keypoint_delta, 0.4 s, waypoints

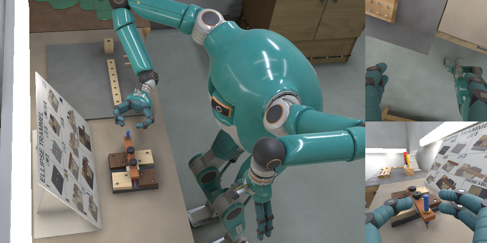R -58 1248 1131, -22 1 -98, -98 -1 22, 38, tips 0 -28 130, 12 27 131, -12 26 131. L 274 1101 729, 0 100 0, -46 0 89, 126, tips 0 75 145, 12 -74 147, -12 -74 147. Base. Camera 1339, 7 73 68, 100 -9 0

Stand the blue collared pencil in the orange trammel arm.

R503475513508500499493500502t500497499i500503500m500503500 L500500500 B500500500
